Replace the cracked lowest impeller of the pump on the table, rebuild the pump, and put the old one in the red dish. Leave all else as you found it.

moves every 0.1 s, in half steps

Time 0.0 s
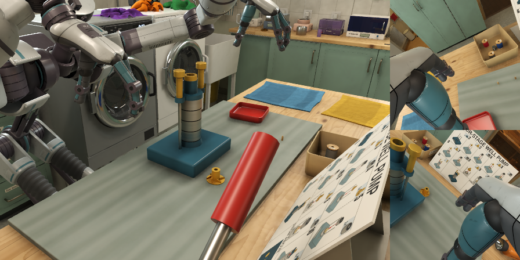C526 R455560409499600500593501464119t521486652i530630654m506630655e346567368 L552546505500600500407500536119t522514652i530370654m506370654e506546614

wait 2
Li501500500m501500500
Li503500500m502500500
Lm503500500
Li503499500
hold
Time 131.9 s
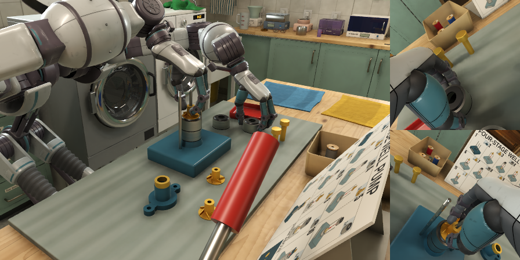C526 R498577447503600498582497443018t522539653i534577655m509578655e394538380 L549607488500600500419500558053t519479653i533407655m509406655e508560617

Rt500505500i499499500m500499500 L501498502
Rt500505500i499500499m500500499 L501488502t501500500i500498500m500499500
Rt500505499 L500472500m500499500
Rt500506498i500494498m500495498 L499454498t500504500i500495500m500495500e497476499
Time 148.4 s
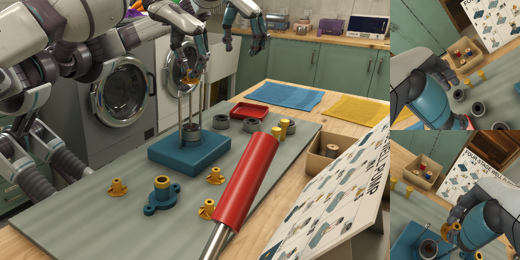C526 R498553447506600496582493443008t523546652i534574654m508575654e398536383 L536547493500600500418500558062t521483653i533401655m509401655e501532616

hold
R499492489t498526489m500486493 L496500495500494500500
R500488476t498524490i498489496m500487494 L490500487500488500500
R498490463t498523491 L484500479500480500500
R497496455t498522491i498490496m499487494 L479500474502476499500
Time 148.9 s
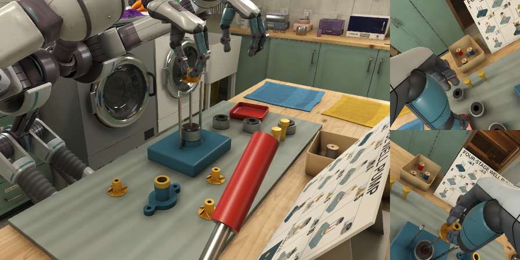C526 R498551444506600496582493443008t522546652i534574654m509575654e396537382 L535547491500600500414500552062t521483653i533401655m509401655e501531614

R497498446t497521491 L478500471502472499500
R498500437t497521492i498491497 L474500468500470500500e495468456
R498502428501500497500t498520492m500488494 L475500470500470500500e494468454
R497506427 L475500470500470500500e493468452
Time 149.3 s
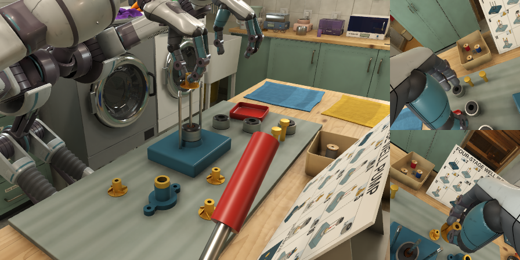C526 R497552432506600496582493443008t522546652i534573654m508575654e389541378 L530547485500600500406500533062t521483653i533401655m509401655e501525605

R496512425 L474498468502470499500
R497520427 L474500468502470499500
R499528430e457524483 L474500468500470500500
R498534435m500488495 L477500469500470500500
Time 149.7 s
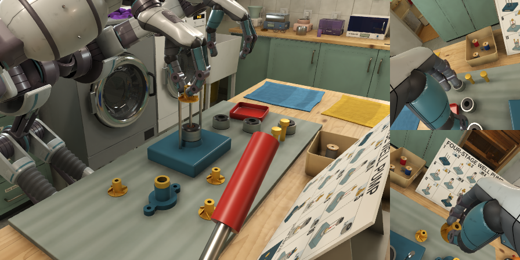C526 R497555417507600497582493444008t521546652i534574654m509575654e381546374 L525547479500600500401500513062t521483653i533401655m509401655e499520595

R498540437t499519493 L475500470502470499500
R498546439 L475502470502470499500
R499548441501500497500 L474500468500470500500
R499548441 L475500470500472500500
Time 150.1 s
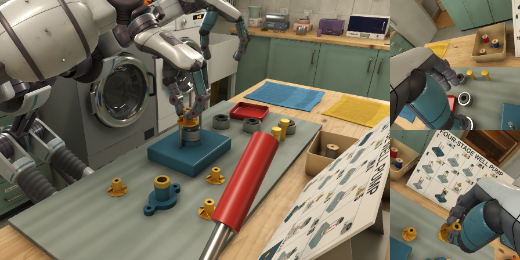C526 R497564404507600497582493443008t521546652i534573654m509575654e374552371 L520547473500600500400500491062t521483653i533401655m509401655e498516583

R497546442 L475500470502490499500
R497546442 L475500470502512499500e494494478
R497548442 L475500470500526500500e497498495
R498546444 L476498471500530500500
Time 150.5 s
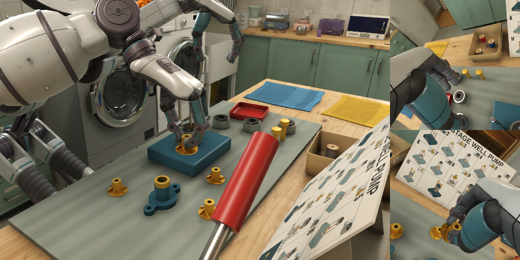C526 R496574392507600497582492443008t521546652i534573654m509575654e367558370 L515547466500600500400500494062t521483653i533401655m509401655e497514578

R497546442e467516495 L475500470500530500500
R497548442502500499500 L477500469498530501500
R497548442 L477502469498530501500
R498550448 L475500470498532501500
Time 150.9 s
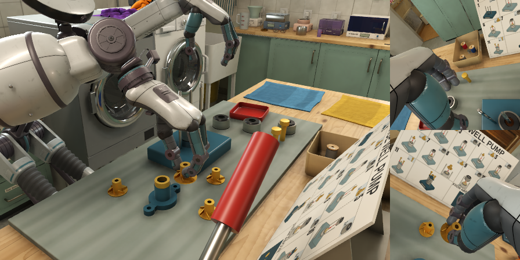C526 R496583381508600498582493443008t521546652i534573654m509575654e361562369 L510547460500600500401500515062t521483653i533401655m509401655e497516577

R499554454499500498500 L475500470500532500500
R499556465 L475502470500530500500
R500560476 L475502470498530501500e504508494
R500560485 L476502471498530501500
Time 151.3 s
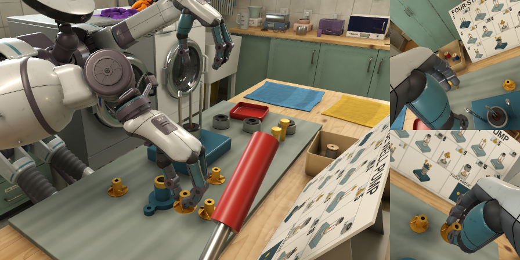C526 R496595373508600498582492444008t521546652i534573654m509575654e357566368 L505547454501600500407500536062t521483653i533401655m509401655e498518575

R499556494 L480506476498530501500
R500550500 L482512480500530500500
R501540502 L485518481501526502500
R500530500 L485524483499520503500
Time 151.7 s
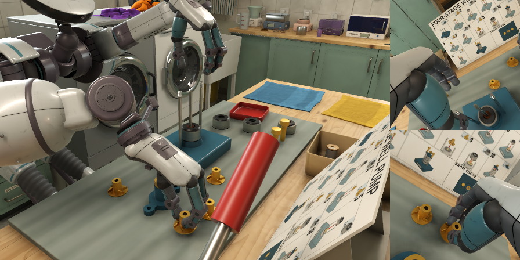C526 R496605372508600498582492444008t521546652i534573654m509575654e355569368 L501549449501600501416500554062t521483653i533401655m509401655e500522574

R500516500 L488540484
L491556489e510524498
Re500494500 L495570494500500500500e511524504
L499576498
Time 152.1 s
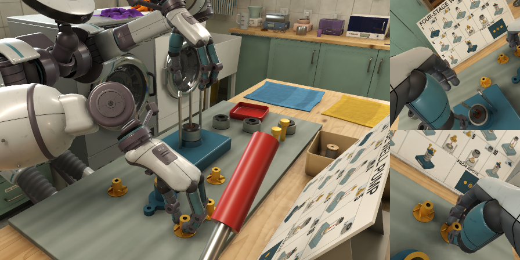C526 R496607372509600498582492444008t521546652i534573654m509575654e355569368 L499559447500600500418500558062t521483653i533401655m509401655e502526573

L501578502
L500580500
L500580500e514536507
L500580500e512534501
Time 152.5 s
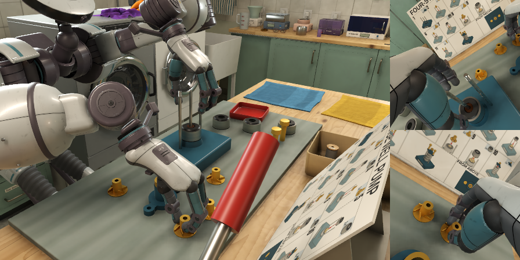C526 R496607372509600498582492444008t521546652i534573654m509575654e355569368 L499576447500600500418500558062t521483653i533401655m509401655e505534574

L500572500e511532506
L500566500e510530502
L500552500
L500538500
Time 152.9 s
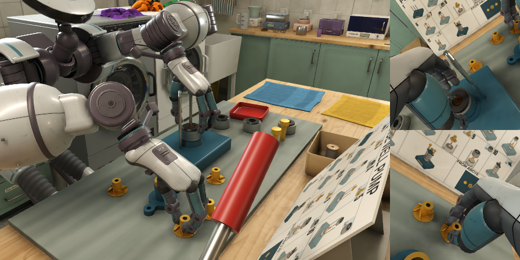C526 R496607372509600498582492444008t521546652i534573654m509575654e355569368 L499589447500600500418500558062t521483653i533401655m509401655e507540574

Rt501519493 L500520500
hold
hold
hold
